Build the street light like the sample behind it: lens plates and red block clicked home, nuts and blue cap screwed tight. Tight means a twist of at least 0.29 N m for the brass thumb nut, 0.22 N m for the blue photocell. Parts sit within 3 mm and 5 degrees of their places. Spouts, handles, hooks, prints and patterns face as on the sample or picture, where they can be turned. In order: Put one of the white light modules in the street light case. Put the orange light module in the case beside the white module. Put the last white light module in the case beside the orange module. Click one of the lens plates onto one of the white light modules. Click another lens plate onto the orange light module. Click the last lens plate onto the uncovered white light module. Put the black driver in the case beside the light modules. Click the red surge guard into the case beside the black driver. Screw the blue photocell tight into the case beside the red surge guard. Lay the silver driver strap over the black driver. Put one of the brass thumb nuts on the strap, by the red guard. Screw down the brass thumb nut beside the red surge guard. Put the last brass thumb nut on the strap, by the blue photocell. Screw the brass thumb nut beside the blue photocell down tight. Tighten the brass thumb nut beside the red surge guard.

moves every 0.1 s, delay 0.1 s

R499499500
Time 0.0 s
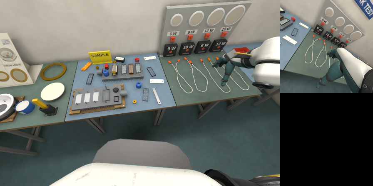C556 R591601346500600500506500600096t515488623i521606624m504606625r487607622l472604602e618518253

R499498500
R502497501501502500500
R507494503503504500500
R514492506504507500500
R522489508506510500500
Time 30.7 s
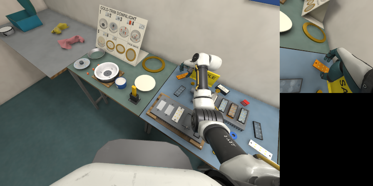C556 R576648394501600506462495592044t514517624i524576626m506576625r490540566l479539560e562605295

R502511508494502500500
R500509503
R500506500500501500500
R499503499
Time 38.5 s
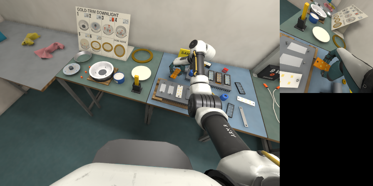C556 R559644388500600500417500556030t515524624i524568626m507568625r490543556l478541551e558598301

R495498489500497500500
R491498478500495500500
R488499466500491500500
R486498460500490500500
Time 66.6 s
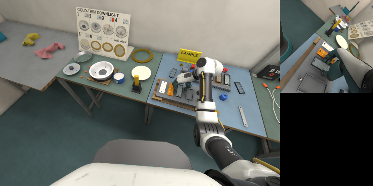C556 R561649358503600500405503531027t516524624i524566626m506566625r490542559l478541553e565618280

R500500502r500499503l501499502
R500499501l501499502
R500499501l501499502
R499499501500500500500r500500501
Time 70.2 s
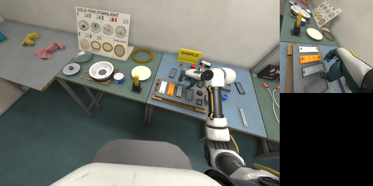C556 R567639361486598511456484588043t515518625i524576626m507576626r490540566l478539560e573623264

R534496482508538506500
R537497479509536504500
R539497477509534503500
R542498475509532502500
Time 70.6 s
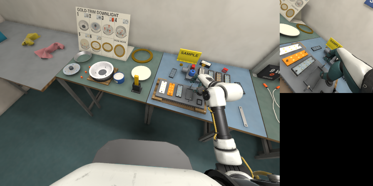C556 R581638355488595529505471596043t515518625i524576626m507576626r490540566l478539560e579626245

R543498475508531501500
R545499473507530500500
R547499472507529499500
R550499470507529499500
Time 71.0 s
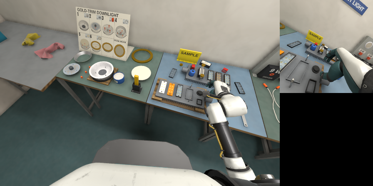C556 R598637345501591542543462582043t515518625i524576626m507576626r490540566l478539560e585623229

R551499469507528498500
R552499469507527497500
R552500469506526496500
R552499469505525496500
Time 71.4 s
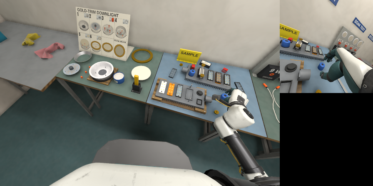C556 R618636334519586547567453558043t515518625i524576626m507576626r490540566l478539560e597612217

R552499468505525496500
R552499469504523496500
R552499468504523496500
R553499468503522496500
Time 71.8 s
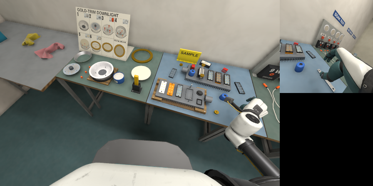C556 R639636322536582544579447532043t515518625i524576626m507576626r490540566l478539560e608599213

R552499468503521496500
R546499472502518496500
R537498477502515496500
R526498483501511497500
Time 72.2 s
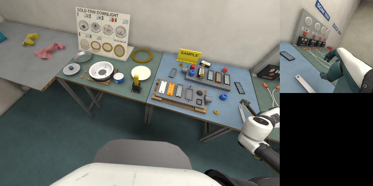C556 R658636310550578537582443510043t515518625i524576626m507576626r490540566l478539560e615587214

R516498489500507498500
R507498495
hold
hold
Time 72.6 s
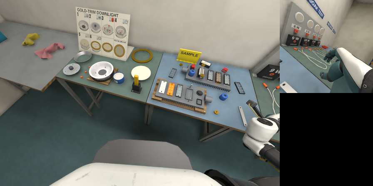C556 R664636306555577533581441503043t515518625i524576626m507576626r490540566l478539560e617584215

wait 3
R499499501
R499499502
hold
hold
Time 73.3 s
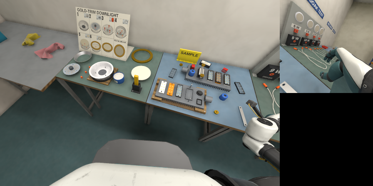C556 R664636306555577533581441503043t515518625i524576626m507576626r490540566l478539560e616585215

hold
B501500501
B507497510
B518493526
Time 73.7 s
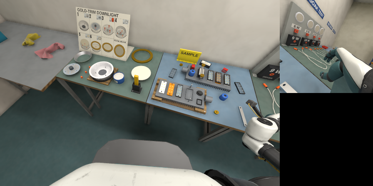C556 R664636307555577533581441503043t515518625i524576626m507576626r490540566l478539560e616586215

B531488545
B540485558
R501502506 B545483564
B543484561
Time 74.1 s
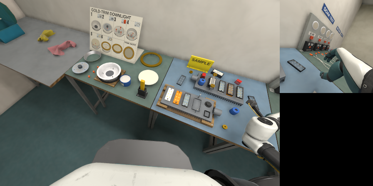C556 R665636308555577533581441503043t515518625i524576626m507576626r490540566l478539560e614587212

B536486553
B524490537
B512496518
hold
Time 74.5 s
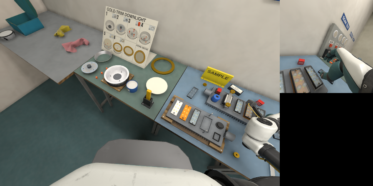C556 R663637305555577532581441503043t515518625i524576626m507576626r490540566l478539560e615585211

hold
hold
hold
hold
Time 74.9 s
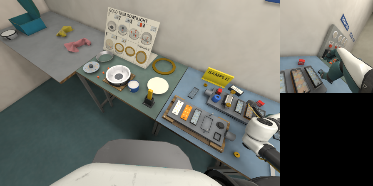C556 R664636307555577533581441502043t515518625i524576626m507576626r490540566l478539560e617585216

hold
hold
hold
hold
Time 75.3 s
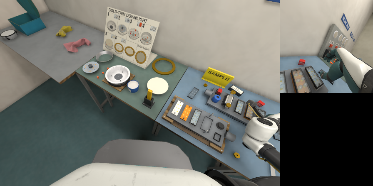C556 R664636306555577533581441503043t515518625i524576626m507576626r490540566l478539560e616585215

hold
R513499504498503503500
R527499507496506507500
R540499509494510512500
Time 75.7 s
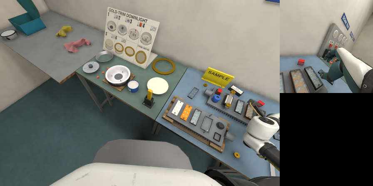C556 R667637307554578530582443502043t515518625i524576626m507576626r490540566l478539560e616586216

R545499508493512514500
R541500505493513516500
R534501501494513516500
R525502495494513518500
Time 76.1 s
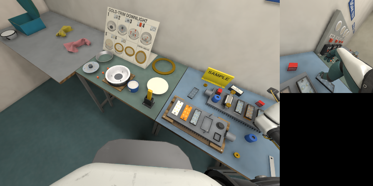C556 R683638309541590516591460492043t515518625i524576626m507576626r490540566l478539560e616590225

R518504489494514519500
R506510479495516522500
R495517472496518524500
R489522473497515520500
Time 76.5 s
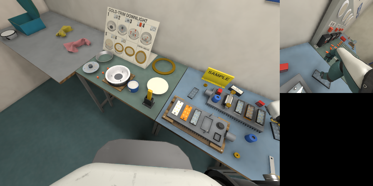C556 R688642303516599503596485476043t515518625i524576626m507576626r490540566l478539560e615592236

R488526480498510513500
R490523489499504506500
R495515496
R498506499500500500500
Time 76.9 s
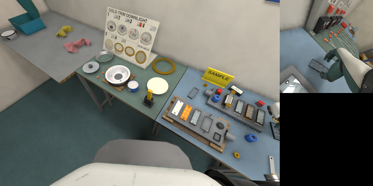C556 R684651296500600500593500465043t515518625i524576626m507576626r490540566l478539560e615593237

hold
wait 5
R499497499
hold
hold
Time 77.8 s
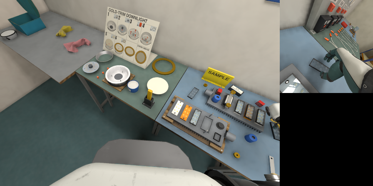C556 R684653296500600500593500464043t515518625i524576626m507576626r490540566l478539560e614595237

hold
R499500499
R499502499
R499507499
R499510500
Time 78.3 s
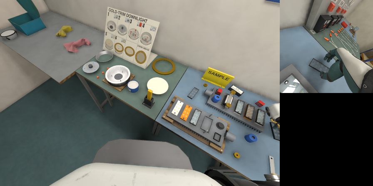C556 R684653296500600500593500464043t515518625i524576626m507576626r490540566l478539560e614595238

R499513500
R499511500
R498509499
R498504500
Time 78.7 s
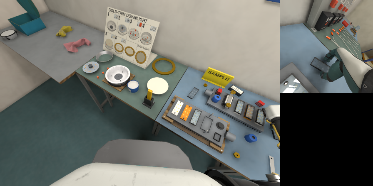C556 R684658296500600500593500464043t515518625i524576626m507576626r490540566l478539560e611599240

hold
hold
Rt500505500i500494500m499494500
hold
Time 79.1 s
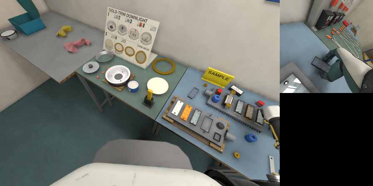C556 R684659296500600500593500464043t515518625i524576626m507576626r490540566l478539560e611600241

Rt500505500i500494500
Rt500505500i500494500m500494500
Rt500505500i500494500m500494500
Rt500506500i499497500m500494500
